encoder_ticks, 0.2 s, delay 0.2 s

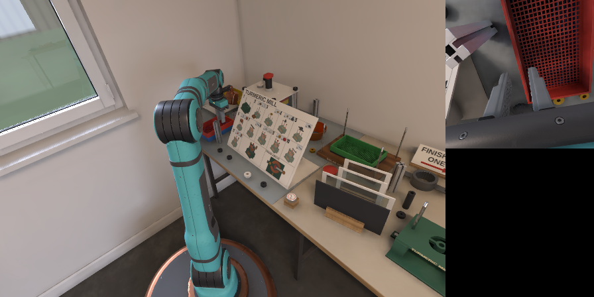R joints -52 7 98 0 75 47, 463 520 99, 0 0 -100, -10 100 0, 24. Base. Camera -16 -495 754, 33 73 -60, 85 -51 -15
1453,2124,3168,2048,2900,2579,24,0,0,2048

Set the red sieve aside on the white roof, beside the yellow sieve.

1453,2126,3178,2048,2887,2579,24,0,0,2048
